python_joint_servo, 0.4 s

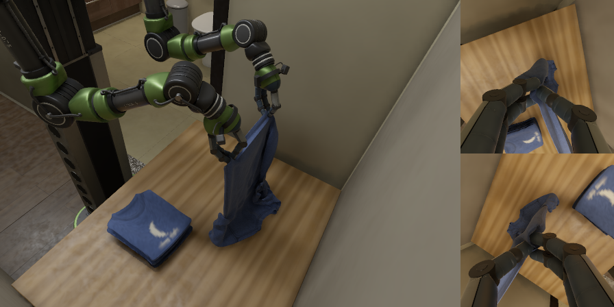R joints -21 7 111 7 -67 163, 564 -33 324, 22 0 -98, -79 -58 -18, 0, tips 0 -13 143, 12 -2 145, -12 -4 143. L joints 1 3 116 18 -70 153, 574 195 333, 23 0 -97, 88 -43 21, 0, tips 0 7 145, 12 -5 147, -12 -4 146. Torso joints 832. Base. Camera 800 -507 903, -30 61 -73, 85 52 9
right.servo_j([-0.368, 0.118, 1.930, 0.118, -1.164, 2.841])
right.gripper.move(0.000)
right.move_thumb(0.000, -0.013, 0.143)
right.move_index(0.012, -0.002, 0.145)
right.move_middle(-0.012, -0.004, 0.143)
left.servo_j([0.010, 0.061, 2.021, 0.308, -1.220, 2.673])
left.gripper.move(0.000)
left.move_thumb(0.000, 0.007, 0.145)
left.move_index(0.012, -0.005, 0.147)
left.move_middle(-0.012, -0.004, 0.146)
torso.move(0.832)
base.move(0.000, 0.000, 0.000)

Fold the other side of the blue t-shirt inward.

right.servo_j([-0.349, 0.241, 1.927, 0.094, -1.248, 2.872])
right.move_thumb(0.000, 0.000, 0.137)
right.move_index(0.012, -0.015, 0.139)
right.move_middle(-0.012, -0.010, 0.139)
left.servo_j([0.005, 0.190, 2.023, 0.281, -1.316, 2.728])
left.move_thumb(0.000, -0.013, 0.134)
left.move_index(0.012, 0.011, 0.139)
left.move_middle(-0.012, 0.011, 0.139)
